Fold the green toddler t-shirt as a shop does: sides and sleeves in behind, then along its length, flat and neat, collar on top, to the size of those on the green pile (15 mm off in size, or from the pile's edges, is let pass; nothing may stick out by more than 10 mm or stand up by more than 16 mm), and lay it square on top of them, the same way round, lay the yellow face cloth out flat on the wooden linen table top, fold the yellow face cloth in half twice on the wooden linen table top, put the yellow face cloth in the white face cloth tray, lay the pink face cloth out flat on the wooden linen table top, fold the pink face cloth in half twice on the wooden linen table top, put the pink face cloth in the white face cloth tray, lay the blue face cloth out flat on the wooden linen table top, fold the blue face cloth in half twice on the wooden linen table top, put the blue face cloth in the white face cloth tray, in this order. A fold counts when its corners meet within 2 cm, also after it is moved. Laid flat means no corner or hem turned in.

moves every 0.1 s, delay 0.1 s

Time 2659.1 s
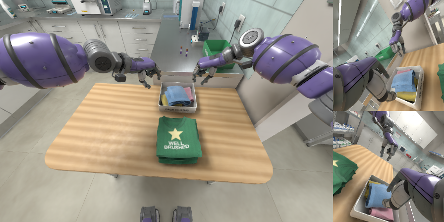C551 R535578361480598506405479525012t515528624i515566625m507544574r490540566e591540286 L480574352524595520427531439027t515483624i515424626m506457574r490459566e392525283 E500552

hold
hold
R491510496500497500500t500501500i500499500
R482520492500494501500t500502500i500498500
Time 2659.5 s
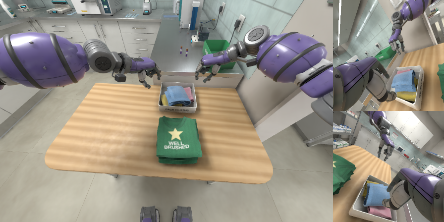C551 R536578362480598506406479526012t515528624i515566625m507544574r490540566e591540286 L480574352524595520427531439027t515483624i515424626m506457574r490459566e392526283 E500552

R477526490500492501500t501505499i501496499r500500499e492511503
R478525490500492501500t500502500i500498500r501500500e492510503
R477525490500492501500t500502499i500498499
R477526490500492501500t500505499i500494499m500500498r500500498
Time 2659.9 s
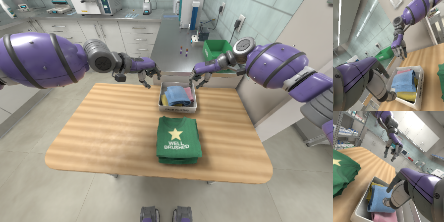C551 R528587358478597504404478516007t515531624i516563625m507544574r490540566e588544287 L480574352524595520427531439027t515483624i515424626m506457574r490459566e392525283 E500552

R477524490500493502500t500499500i500501500m500500501r499500500
R477525490500492502500t500502500i500498500m500499500r500500499
R477525490500492501500t500498501i500502501m500500501r500500501
R479525490500492501500t501500500i499500500
